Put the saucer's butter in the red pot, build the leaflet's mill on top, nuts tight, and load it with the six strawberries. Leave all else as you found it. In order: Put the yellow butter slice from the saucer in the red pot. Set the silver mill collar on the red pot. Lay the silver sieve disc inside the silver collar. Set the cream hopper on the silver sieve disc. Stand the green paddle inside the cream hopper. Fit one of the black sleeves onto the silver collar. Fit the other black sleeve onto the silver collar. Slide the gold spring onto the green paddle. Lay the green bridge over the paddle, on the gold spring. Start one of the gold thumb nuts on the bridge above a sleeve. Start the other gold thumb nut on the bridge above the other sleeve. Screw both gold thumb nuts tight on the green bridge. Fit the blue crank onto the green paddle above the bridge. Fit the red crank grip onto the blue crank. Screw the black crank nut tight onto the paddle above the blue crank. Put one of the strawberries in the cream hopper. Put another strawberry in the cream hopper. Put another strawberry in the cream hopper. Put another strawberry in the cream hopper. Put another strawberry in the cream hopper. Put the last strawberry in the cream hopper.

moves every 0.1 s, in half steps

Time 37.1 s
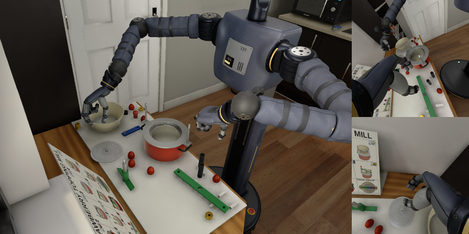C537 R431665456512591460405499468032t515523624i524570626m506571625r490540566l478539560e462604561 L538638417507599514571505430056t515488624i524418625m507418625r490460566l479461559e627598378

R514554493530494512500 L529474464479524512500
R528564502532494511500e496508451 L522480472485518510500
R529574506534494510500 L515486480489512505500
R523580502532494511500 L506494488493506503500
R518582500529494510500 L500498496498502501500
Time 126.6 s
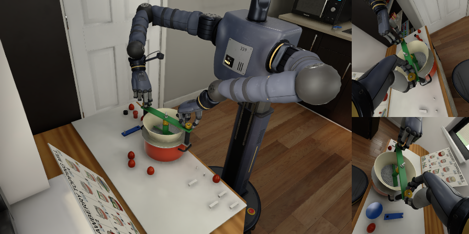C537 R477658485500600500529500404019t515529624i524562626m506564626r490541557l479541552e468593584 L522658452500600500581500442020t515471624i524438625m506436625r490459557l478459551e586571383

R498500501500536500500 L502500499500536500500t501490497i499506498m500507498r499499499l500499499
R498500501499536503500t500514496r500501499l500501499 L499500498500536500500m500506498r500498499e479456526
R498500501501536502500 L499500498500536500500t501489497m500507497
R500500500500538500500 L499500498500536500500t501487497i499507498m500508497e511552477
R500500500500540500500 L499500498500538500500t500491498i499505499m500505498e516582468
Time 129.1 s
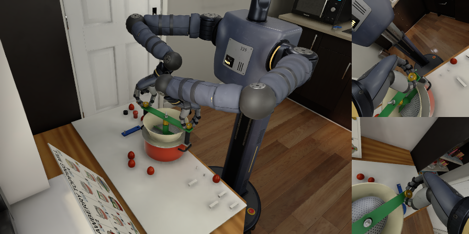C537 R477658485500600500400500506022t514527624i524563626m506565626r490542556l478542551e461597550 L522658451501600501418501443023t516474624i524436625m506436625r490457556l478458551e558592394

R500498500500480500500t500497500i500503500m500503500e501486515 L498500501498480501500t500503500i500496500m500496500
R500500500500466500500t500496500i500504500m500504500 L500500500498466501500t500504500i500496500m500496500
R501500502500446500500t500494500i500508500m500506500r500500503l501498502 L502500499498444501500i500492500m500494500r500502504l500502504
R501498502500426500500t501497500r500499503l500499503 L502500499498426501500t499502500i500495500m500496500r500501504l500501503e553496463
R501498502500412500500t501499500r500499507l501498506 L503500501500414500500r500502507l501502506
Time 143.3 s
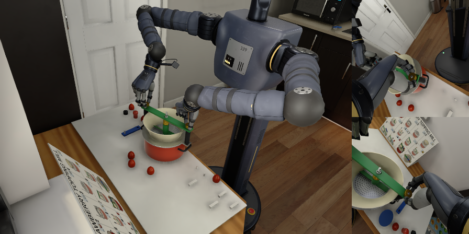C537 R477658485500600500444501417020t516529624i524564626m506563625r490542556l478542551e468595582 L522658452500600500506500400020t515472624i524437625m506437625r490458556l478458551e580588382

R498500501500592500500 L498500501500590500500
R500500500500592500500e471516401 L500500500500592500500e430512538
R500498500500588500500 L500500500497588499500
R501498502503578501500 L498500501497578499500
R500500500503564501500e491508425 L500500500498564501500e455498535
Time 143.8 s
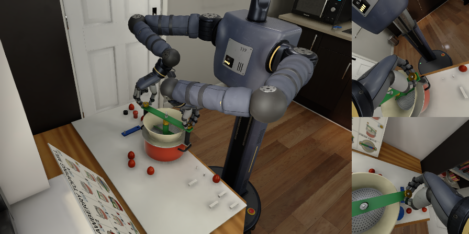C537 R477658485500600500401500484020t515528624i523563626m506563625r490542556l478542551e462600559 L522658452500600500432501427020t516472624i524437625m506437625r490458556l478458551e563592391

R500498500502546499500e496488444 L501500502498546501500
R501498502500528500500 L501500502498528501500
R501498502500512500500e499490485
Lt500488497i499506498m500503499r500499500
L500500500500500500500t499491498i499505498m500502499
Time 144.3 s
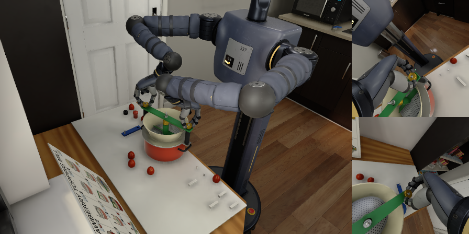C537 R477658485500600500400500507020t515528624i523563626m506563625r490542556l478542551e461598551 L522658452500600500417500445020t516472624i524437625m506437625r490458556l478458551e558591395

R501498502500500500500
hold
Rt500508499i500496499m500497499 Lt500495499i499503499m500502499
R501500502t500501500i500499500m500499500e499490498 L501502502t500499500i500501500m500501500
Rt500499500i500501500m500501500e500486496 Lt500501500i500499500m500499500
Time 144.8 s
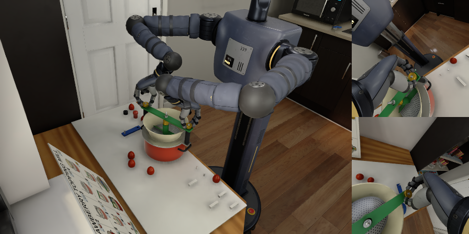C537 R477658485500600500400500508021t515527624i524564626m506563626r490542556l478542551e461598551 L522658452500600500417500445021t515472624i524436625m506436625r490457556l478458551e558591395

R503500501500496500500t500498500i499503500m500503500e499482498 L501500502500496500500t500503500i500497500m500497500
R500500500500488500500t500497500i499504500m500504500e499480507 L500500500500488500500t500503500i500496500m500496500
R500498500500476500500t500494500i500507500m500508500r500499502l500499501 L500498500500476500500t500505500i500494500m500494500r500501502l500501501
R500498500500458500500t500497500i500505500m500506500r500499504l500498503 L500498500500458500500t500503500r500502503e529498477
R501500502500436500500t500498500l501498506e508494572 L502498499498436501500r500503504l501502505
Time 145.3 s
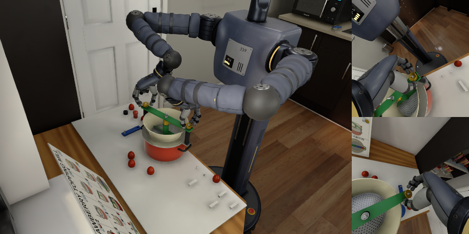C537 R477658485500600500401500489033t515522624i523571626m506571626r490541558l478541552e461593555 L522658452500600500429500430032t515477624i524430625m506430625r490458558l478459552e562591392

R501500502500420500500r500499506l500499503 L503502501500420500500r500501506l501501504e561494460
R501500502500410500500r500499505 L503500501500412500500i499500500
R500498500500406500500r500499505l500500502 L500498500500406500500r500500504l500500502e570478465
R501500502500404500500r500500502 L500500500501404502500
R501498502499408498500r500500502 L500498500501410502500r500500502l500500502
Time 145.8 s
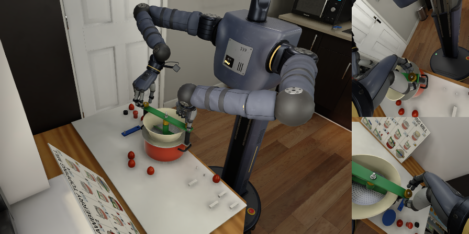C537 R477658485500600501441501419034t515522624i523571626m506572626r490540565l478540557e467591580 L522658452500600499503499400034t515478624i523429625m506429625r490460564l479461557e579587382

R500498500499418498500l500500502 L501498502501420502500l500500502e545456487
R497500499499426498500 L500500500500426500500r500500501e521430503
R497500499497436499500 L499500498500436500500
R498500501497448499500l501499501 L498498501500448500500l501500501
R498500501500454500500 L501498502500454500500e497464512
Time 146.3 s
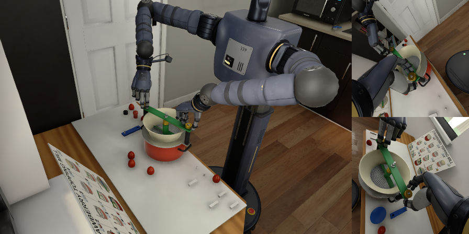C537 R477658485500600500502500400034t515522624i523571626m506572626r490540566l478540559e470588586 L522658452500600499563499422034t515478624i523429625m506429625r490460566l479461559e585571383

R500498500500456500500 L501500502500456500500
R501498497500450500500 L502500499500450500500
R501500497500440500500e489528481 L500500500500438500500
R502500499500432500500 L497500499501430502500
R501502502500422500500 L495498498501420502500
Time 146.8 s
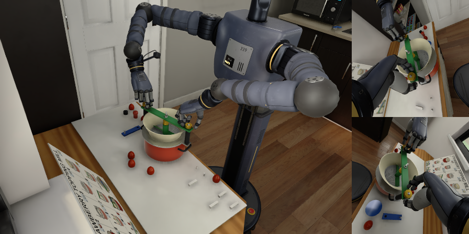C537 R477658485500600501551500414034t515522624i523571626m506572626r490540566l479539560e467592581 L522658452501600500593499463034t515478624i523429625m506429625r490460566l479461559e586580380

R498500501500410500500 L496498500499410503500
R500500500500404500500 L498500501499406503500e423542528
R500500500500404500500 L498500501500404500500
R500500500500408500500e483502417 L498500501500408500500e406526549
R500500500500412500500 L500500500500414500500
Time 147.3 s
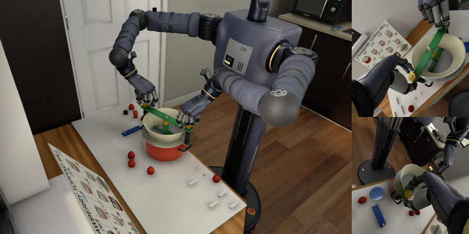C537 R477658485500600500598500482034t515522624i523571626m506572626r490540566l479539560e462595562 L522658452500600501589500546034t515478624i523429625m506429625r490460566l479461559e568592387

R500500500500430500500 L503500501497430499500e431516546
R502500499500450500500 L503500501497450499500e447494538
R500500500501472502500 L501500502499472498500e469482528
L501502502499488498500
hold
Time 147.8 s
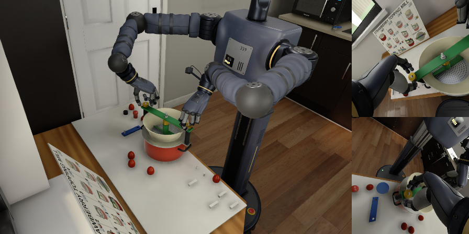C537 R477658485500600500597500523034t515522624i523571626m506572626r490540566l479539560e461595552 L522658452500600500563500578034t515478624i523429625m506429625r490460566l479461559e557592396

L500500500
R500500500500500500500t500502500i501497500m500497500 Lt500499500i500501500m500501500
R500500500500498500500t500505500i501493500m500494500 L500500500500498500500t500496500i500504500m500504500
R500500500500496500500t500505500 L500500500500496500500i500504500e495490504
Rt500505500i500493500m500494500 Lt500496500i500504500m500504500e494476505
R500500500500502500500t500504500i500493499m500494499 L500500500500504500500t500496500i500505500m500504500
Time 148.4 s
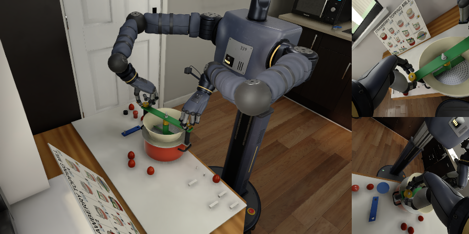C537 R477658485500600500597500524023t515527624i524565626m506566626r490540566l479539560e461595551 L522658452500600500562500579026t515474624i523433625m506433625r490460566l479461559e556590397

R500502500500504500500t500504500i499493499m500499499 Lm500504500e502488499
Rt500506498i499496498m500496498 Lt500496500i500505500m500504500
Rt501516495i498493498m500492497r500500497l500500498 Lt500495499i500502499m500502499
Rt502523492i498490496m500489496 Lt501485496i499507498m500506498r500500497l500500498
R500500500500510500500t502521493r500500497l501500497 L500502500500510500500t502476491i498510496m499510495
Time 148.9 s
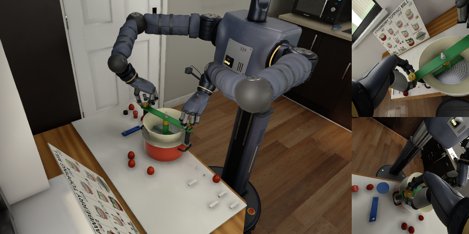C537 R477658485500600500597500523019t515529624i524562625m506564625r490540564l479539558e461595552 L522658452500600500563500578021t515472624i524436625m506436625r490460565l479461559e556588397

R500498500500522500500t502521493i498488496m499488496r500500497l501501497e501496515 L500500500500522500500t502475491i498511496r500500497l500500497
R500498500500540500500t502522493r500500497 L500500500500540500500t502476491i498512496m499512495r500500497
R500500500500558500500m499488495r500500497l500500498 L500500500500558500500r500500497l501500498
R501500502500568500500t503524492i498488496m500488495r500500497l500500498e508494563 L502500499500568500500r500500497l501499498
R501500502500570500500t503525491l500500498 L502500499500570500500r500500497l501499498
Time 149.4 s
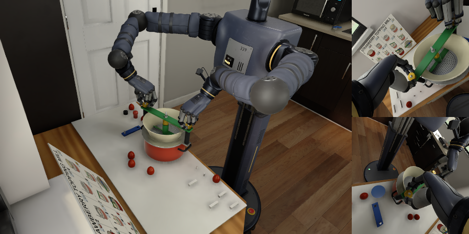C537 R477658485500600500598500481018t515529624i524561625m505563625r490540560l479540554e462595562 L522658452500600500589500545018t516470624i523437625m505436625r490460561l479460555e566584390

R500498500500572500500r500501497l500501498 L502500499500572500500l500500498
R500500500498572501500l500501498 L500500500502572499500t501477492i499513496r500499497l500500498
R500500500498572501500 L500500500502572499500
R498498501500570500500m500487495r499501499l500501499e519486553 L500500500500572500500e550468485
R498500501500570500500 L500502500500572500500i498511496r499499499l500499499
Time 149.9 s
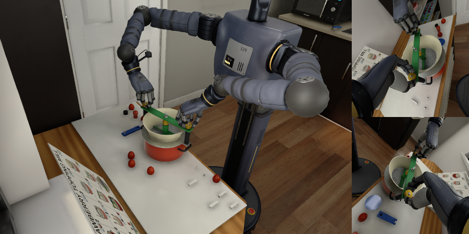C537 R477658485500600500565500424018t515529624i524561625m506564626r490541557l478541552e466593578 L522658452500600500598500479018t515470624i524438625m506436625r491459557l479460553e583579382

R499500503500570500500 L500502500501570497500
R499500503500556500500r500501499l500501499 L500500500502556499500
R498500501500536500500 L500500500500534500500i498512496r500499499l500499499
R498500501500524500500 L501500502500522500500
R498500501500520500500 L501502502500520500500e485466520
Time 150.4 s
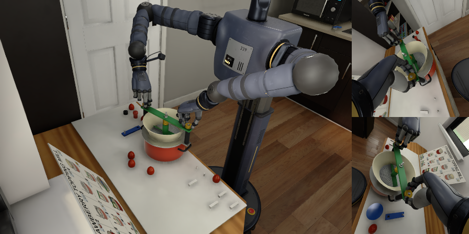C537 R477658485500600500525500403018t516530624i524562625m507564626r490542556l478542551e469592585 L522658452500600500579500439018t515470624i523438625m505436625r490458556l478458551e583565386

R499500503501520502500e502490504 L501502502500520500500e480456527
R499498503501520502500 L503500501499520498500e474450534
R498500501500520500500 L503502501501520497500e474456534
R499500503500526500500 L498502501500526500500
R499500503502536499500e503516507 L496500502498536501500e510534475
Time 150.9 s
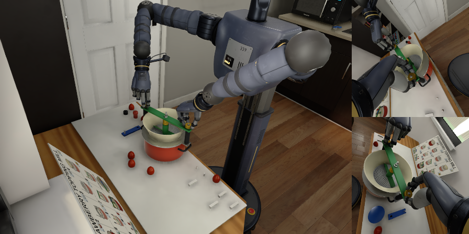C537 R477658485500600499505499400018t516530624i524562626m507564626r490542556l478542551e470590586 L522658452500600500566500425018t515471624i523438625m505437624r490458556l478458551e579558390

R500500500502542499500 L500500500500544500500e535618439
R500500500500550500500 L500502500500552500500
R502500499500562500500 L499500494500560500500t502474491i499510497r500499500
R500500500500570500500 L502500499502570499500
R498500501500572500500 L501500502502572499500e464544508
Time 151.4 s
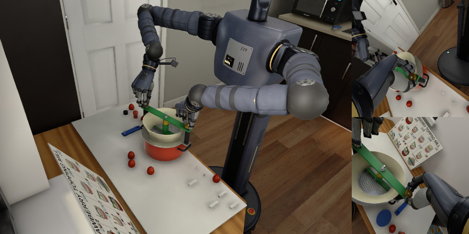C537 R477658485500600500456500410018t515530624i524561625m507564626r490542556l478542551e469594585 L522658452500600500520500402018t515471624i524438625m505437625r490457556l478458551e581583382

R497498499500572500500 L501500502500572500500
R497498499500572500500 L500500500500572500500
R500498500500572500500 L500500500500572500500e446518526
R500498500500574500500e476504418 L502500499500572500500
R500500500500574500500t508525491m499485493r500501500e480500412 L502502499500572500500t498476491i498512496e444502536
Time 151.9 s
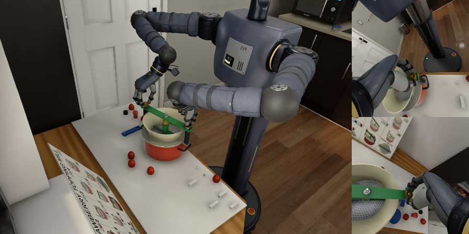C537 R477658485500600499410500457017t509529624i524559625m507564626r490542556l478542551e463598568 L521658452500600501455500411018t518470624i524437625m505437624r490457556l478458551e568589388

R498498501503572501500 L502500499499572498500
R498498501502564499500t513525491i498491497 L502500499497564499500
R498498501502550499500e494500450 L503500501498548501500t495475491
R499498503502532499500t518526491i498494498m498485493 L504500500500530500500t494475491m501508497
L505500497500514500500
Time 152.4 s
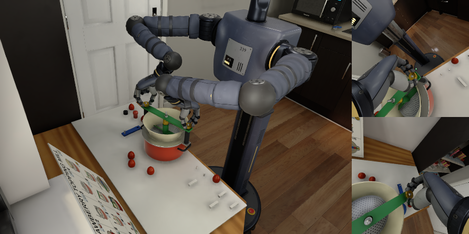C537 R477658485500600500400500505016t507529623i525557625m507564626r490543556l478542551e461599552 L521658452500600501418500443017t520470624i524437625m505439624r490457556l478458551e558590395

R498498501t519526490
Lt493476491i497514496
Rt519527490i497492497m499486494
Lt492476490i498514495
L504500500
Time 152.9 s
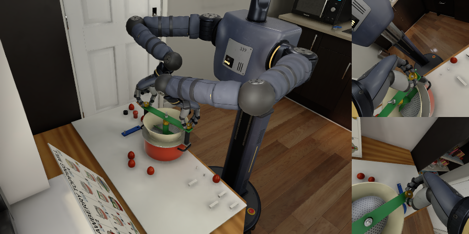C537 R477658485500600500400500506017t510529624i525558625m506563625r490543556l478542551e461599551 L521658452500600501417500445017t520470624i524436626m505440624r490457556l478458551e558590395

Lt491476491i498514495m502507497
hold
hold
hold
Lt492475490m501505497
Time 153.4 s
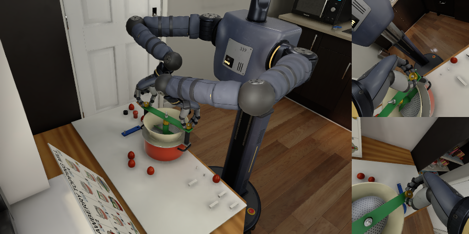C537 R477658485500600500400500506017t512528624i525559625m506563625r490543556l478542551e461599551 L521658452500600501417500445018t517471624i524437625m506440624r490457556l478458551e558590395

hold
hold
hold
hold
R498498501500502500500t513527490i497489496m500488495 Lt498476491m500507497
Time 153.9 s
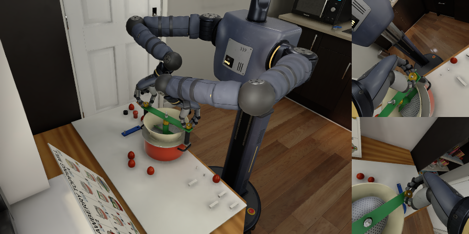C537 R477658485500600500400500507018t516529624i525560625m505563625r490543556l478542551e461599551 L522658452500600501417501445018t512471624i524437625m506438624r490457556l478458551e558590395

hold
hold
hold
Rt507526490i497487495 Lt500476491
hold
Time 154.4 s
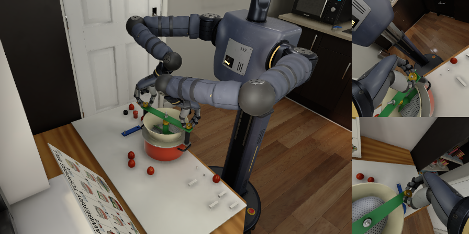C537 R477658485500600500400500507017t520529624i525561626m505562625r490543556l478542551e461599551 L522658452500600501417500444018t512470624i524437625m506438624r490457556l478458551e558590395

hold
Rt505526490
Lt501476491i497514495
hold
hold
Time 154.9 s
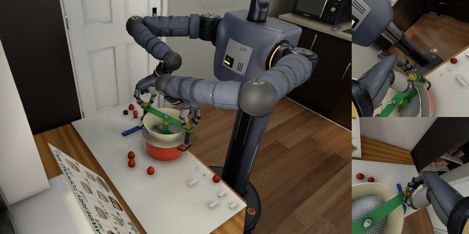C537 R477658485500600500400500507017t519529624i525561626m505562625r490543556l478542551e461599551 L522658452500600501417500444018t512471624i524437625m506438624r490457556l478458551e558590395

Lt502476491
Rt504526490
hold
hold
Lt503475491
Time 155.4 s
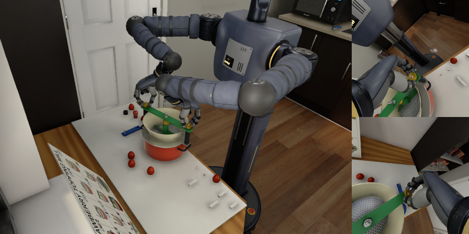C537 R477658485500600500400500507017t519529624i525561626m505562625r490543556l478542551e461599551 L522658452500600501417500444018t512471624i524437625m506438624r490457556l478458551e558590395

Rt503525490
hold
hold
hold
Lt504475491i497515494
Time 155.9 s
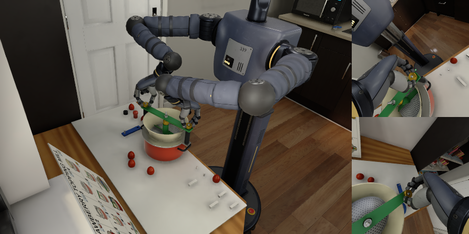C537 R477658485500600500400500507017t518529624i525561625m505562625r490543556l478542551e461599551 L522658452500600501417500445018t513471624i524437625m506438624r490457556l478458551e558590395

Rt502525490
hold
hold
hold
hold
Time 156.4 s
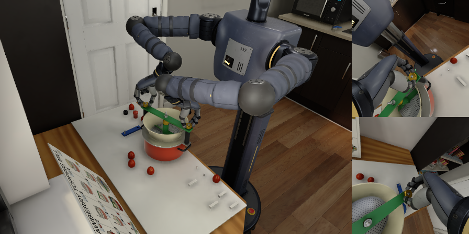C537 R477658485500600500400500507017t518529624i525561625m505562625r490543556l478542551e461599551 L522658452500600501417500445018t513471624i524437625m506438624r490457556l478458551e558590395

Rt501525491m500490495
Lt505475491
hold
hold
hold
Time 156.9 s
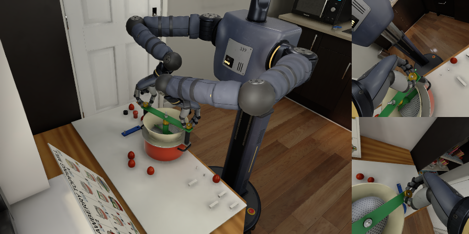C537 R477658485500600500400500507017t517529624i524561625m505562625r490543556l478542551e461599551 L522658452500600501417500445018t514471624i524437625m506438624r490457556l478458551e558590395

hold
hold
hold
Rt500525491m501490496
hold
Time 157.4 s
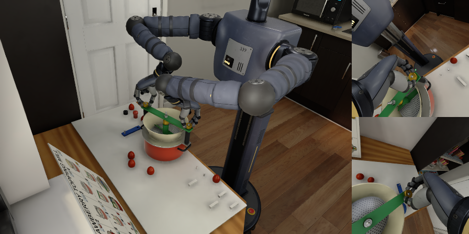C537 R477658485500600500400500507017t517529624i524561625m505562625r490543556l478542551e461599551 L522658452500600501417500445018t514471624i524437625m506438624r490457556l478458551e558590395

Lt506475491m500507498
hold
hold
hold
hold
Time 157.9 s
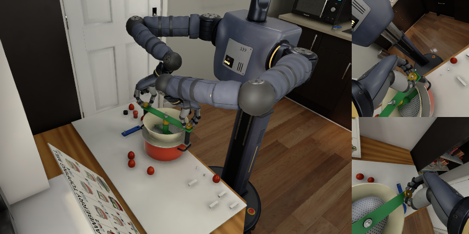C537 R477658485500600500400500507018t517529624i524561625m506562625r490543556l478542551e461599551 L522658452500600501417500445018t514471624i524437625m506438625r490457556l478458551e558590395

hold
hold
Rt499526491i497488496
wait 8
Lt507475490i497516494
Rt498526490
